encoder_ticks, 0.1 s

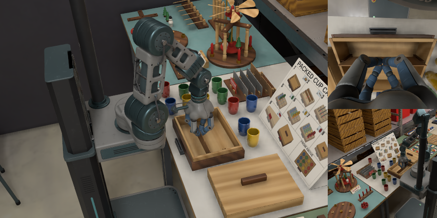R joints 80 -105 5 145 0 31 -22, 300 -65 70, 0 0 -100, 69 73 0, 4, tips 0 -12 157, 12 0 157, 0 12 157, -12 0 157. Torso joints 590. Base. Camera -40 -1197 1142, 14 77 -63, 97 -24 -7
2958,854,2101,3695,2047,2398,1802,4,0,-12,157,12,0,157,0,12,157,-12,0,157,590,0,0,2048

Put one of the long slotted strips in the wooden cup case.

3007,815,2154,3670,2047,2367,1791,0,0,-1,151,-5,0,147,0,-5,147,4,0,148,589,0,0,2048
